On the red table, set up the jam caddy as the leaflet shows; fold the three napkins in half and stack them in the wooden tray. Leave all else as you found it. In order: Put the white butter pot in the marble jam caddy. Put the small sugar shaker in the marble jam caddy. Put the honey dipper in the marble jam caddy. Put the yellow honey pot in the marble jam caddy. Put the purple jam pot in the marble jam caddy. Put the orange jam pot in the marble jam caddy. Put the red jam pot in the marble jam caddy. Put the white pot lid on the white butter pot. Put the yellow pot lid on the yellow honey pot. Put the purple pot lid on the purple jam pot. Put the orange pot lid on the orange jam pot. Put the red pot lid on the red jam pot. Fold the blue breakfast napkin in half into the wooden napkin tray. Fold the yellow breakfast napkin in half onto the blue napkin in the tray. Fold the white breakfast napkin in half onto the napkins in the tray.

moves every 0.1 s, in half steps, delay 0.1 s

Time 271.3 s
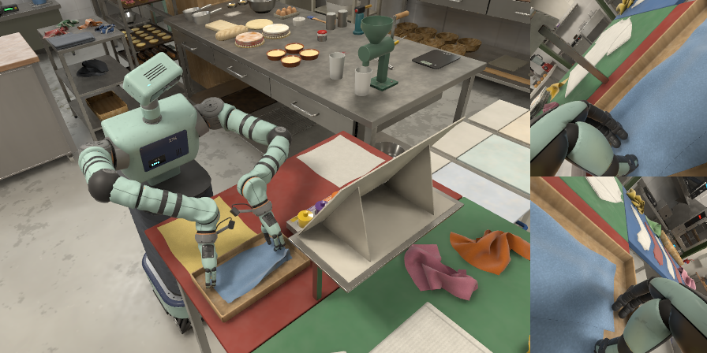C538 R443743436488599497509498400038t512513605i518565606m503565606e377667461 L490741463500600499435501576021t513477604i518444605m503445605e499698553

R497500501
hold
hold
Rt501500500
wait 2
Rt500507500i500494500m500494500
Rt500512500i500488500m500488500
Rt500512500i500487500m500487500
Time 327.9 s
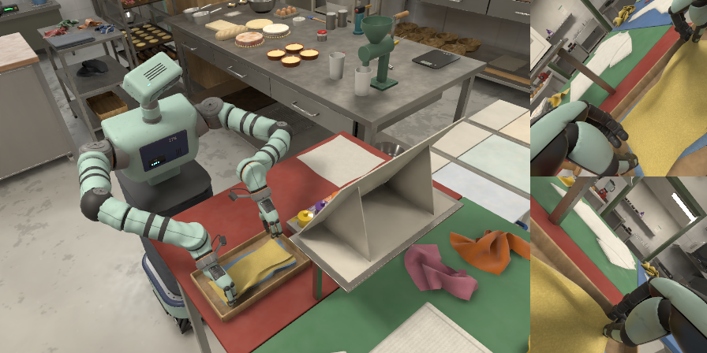C538 R459740413515596478556474422001t513532605i518545606m504546605e370679455 L489728465500600500441501581018t513476605i518446605m503446605e501694554

hold
hold
hold
R497484501t500499500m500501500 L494496506i500499500m500499500
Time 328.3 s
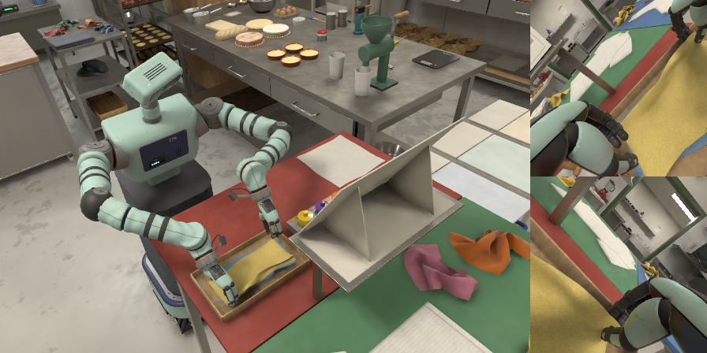C538 R459740413515596478557474422011t513528605i518551606m504551605e370679455 L489728465500600500441501581018t513476605i518446605m503446605e501694554

R496472502t500498500i500502500m500502500 L489496515t500502500i500498500m500498500
R495460509502500501500 L485494521i500498500m500498500
R491452516505500503500t500498500 L482494527t500502500i500498500m500498500
R479454527512500507500t500495500i500505500m500505500 L480494530502502501500t500503500i500497500m500497500
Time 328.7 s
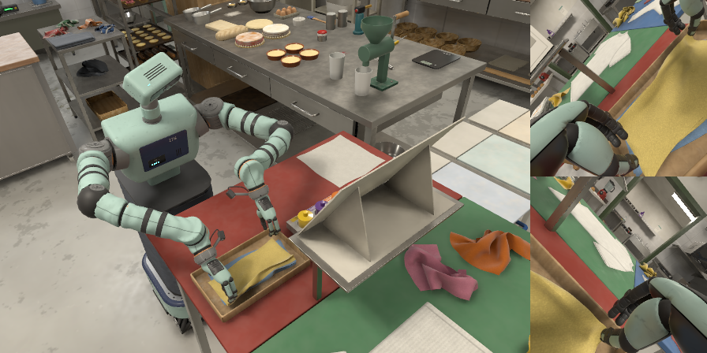C538 R459732414514597480557476421014t512526605i518553606m504553605e368674456 L486728469501600499441501581022t513478605i518444605m503443605e502693557

R469462542517500510500t500498500i500502500m500502500 L476496533
R463474552513500510500t500495500i500505500m500505500 L475494534t500503500i500497500m500497500
R460486558509500508500t500498500i500501500m500501500 L475494534
R460494558507500504500t500496500i500504500m500504500 L475496534t500503500i500498500m500498500
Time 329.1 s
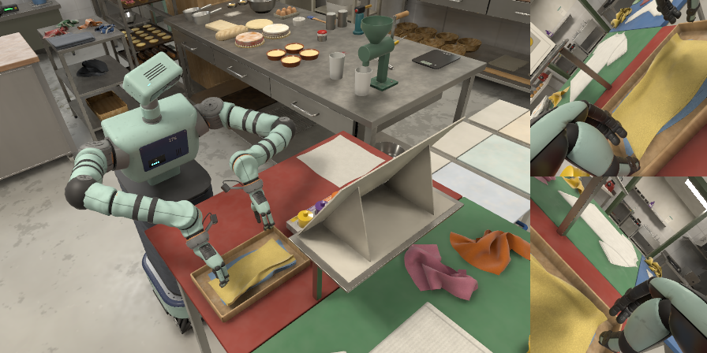C538 R451727425508599489558486420023t512521605i518558606m503558605e361666455 L481727476500600500442500581028t513481605i518440605m503440605e504692561

R461498556505500503500t500498500i500501500m500501500 L475496534i500498500m500498500
R460500558504500505500t500496500i500504500m500504500 L475496534t500503500i500498500m500498500
R459500559504500505500t500498500i500501500m500501500 L475498534i500498500m500498500
R460500558505500503500t500497500i500503500m500503500 L475498534t500502500i500498500m500498500
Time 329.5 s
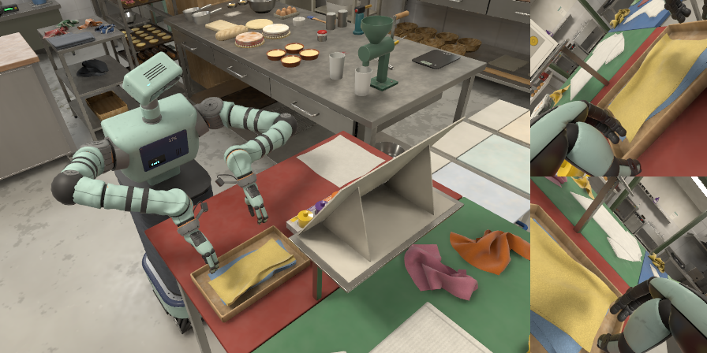C538 R442727438506599492558490419029t512518605i518560606m503560605e354661455 L476727484500600500442500581034t513484605i518438605m503438605e506691564

R461500556505500503500 L475498534t500502500i500498500m500498500
R460500558505500503500t501497500i500503500m500503500 L475498534m500498500
R459500559504500505500t501498500i500501500m500501500 L478496534t500502500i500498500m500498500
R459500559504500505500t500497500i500503500m500503500e487482506 L475496534t500502500
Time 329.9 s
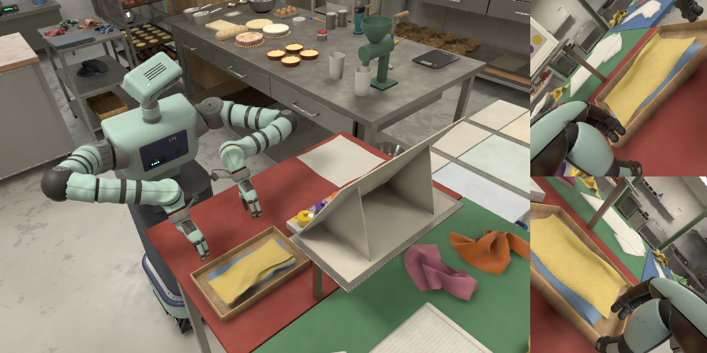C538 R434727450504600495558493419034t513516605i518563606m503563605e349658456 L471728491500600500442500581038t512485605i518436605m503435605e507689567

R460500558505500503500t500498500i500502500m500502500 L475498534t500502500i500498500m500498500
R460500558505500503500t500497500i500503500m500503500 L478498534
R462498557504500505500t500498500 L476498533t500502500i500498500m500498500
R465498552504500505500t500498500m500502500 L478498529
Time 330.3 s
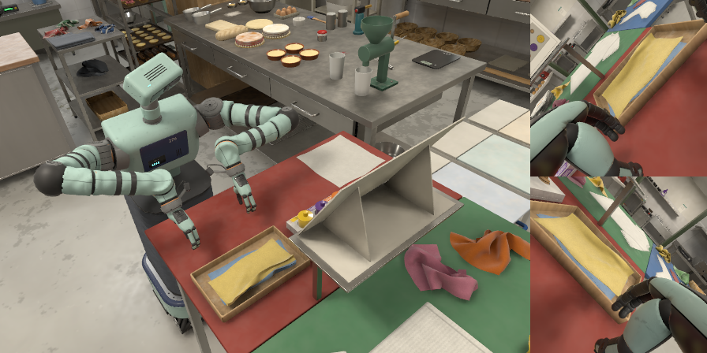C538 R425728463502600498559497419040t513513605i518566606m503566605e346655457 L466728498500600500442500581041t512487605i518434605m503433605e508687569

R469500545t500498500i500502500 L480498526
R475500534503500502500m500501500 L485498521
R481500524 L489498515
R487498518 L491496511
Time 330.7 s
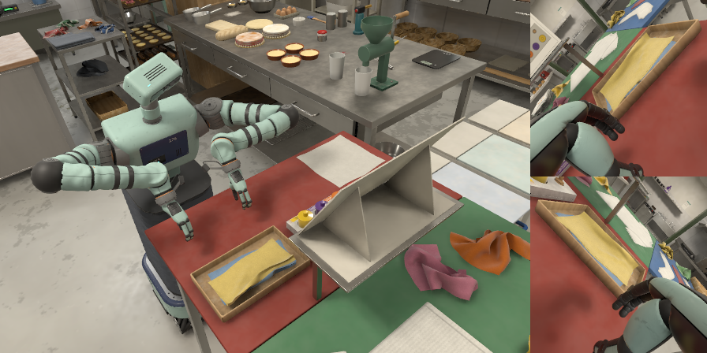C538 R420728471501600500559499419043t512511605i518567606m503567605e345653458 L463728503500600500442500581043t512488605i518433605m503433605e508685569

R492498514502500501500 L493496508
hold
hold
hold
hold
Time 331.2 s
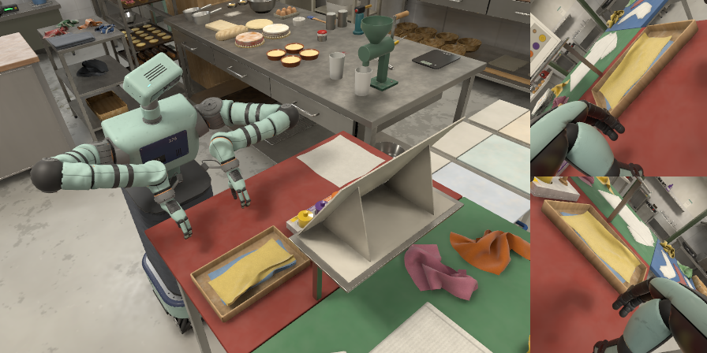C538 R419728472500600500559500419043t512511605i518568606m503567605e345653458 L463728504500600500442500581043t512488605i518433605m503433605e508685569

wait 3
R511498509 L510498510
R523500520 L523500520
R535502532 L535502532
R545502538 L544502539
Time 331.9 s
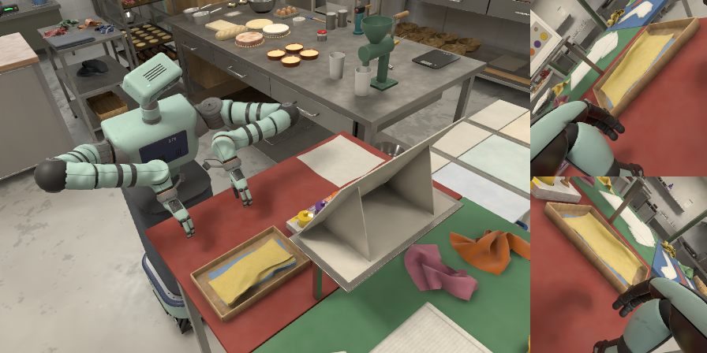C538 R422729475500600500558500419043t512511605i518568606m503567605e352653459 L466728506500600500442500581043t512488605i518433605m503433605e510685577

R555502546 L553502545
R559502550 L559504550
R559502553 L559504553
R559504553500500500500 L559502553
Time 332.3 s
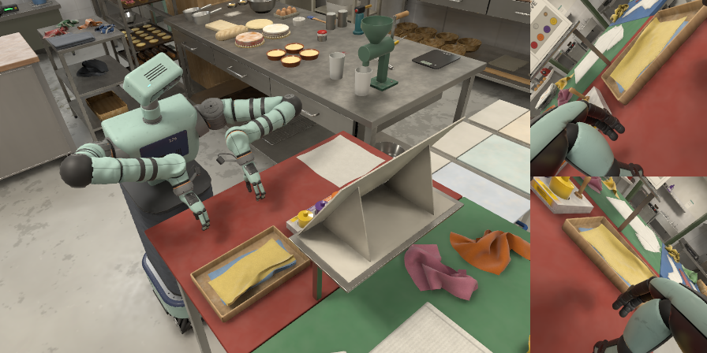C538 R435730485500600500558500419043t512511605i518568606m503567605e370653464 L479730517500600500442500581043t512488605i518433605m503433605e512684597

R560504551 L562504552
R559504550 L560504551
R551502544 L550502545
R542500536 L542500536500498500500
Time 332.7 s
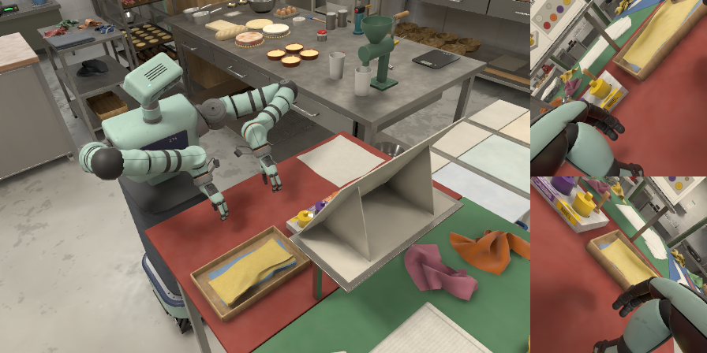C538 R449731496499600500558501419043t512511605i518568606m503567605e385655472 L493731528500600500442500581043t512488605i518433605m503433605e507677618

R531500527 L532500528
R523500520 L524500523
R517500515 L518498517
R510498510 L512496511
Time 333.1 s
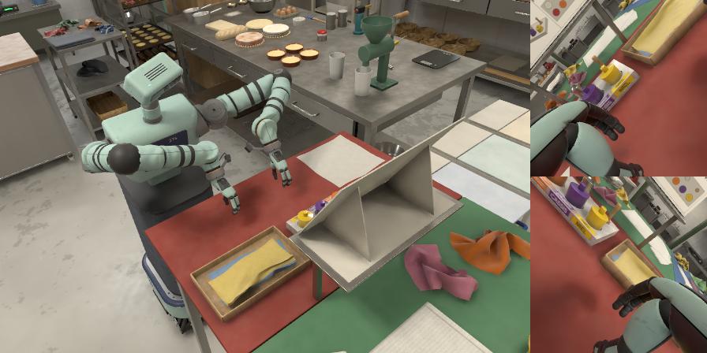C538 R456732502499600500558501419043t512511605i518568606m503567605e391657477 L500732534500600500441500581043t512488605i518433605m503433605e503672625

R503498506 L504496505
hold
hold
R498496499
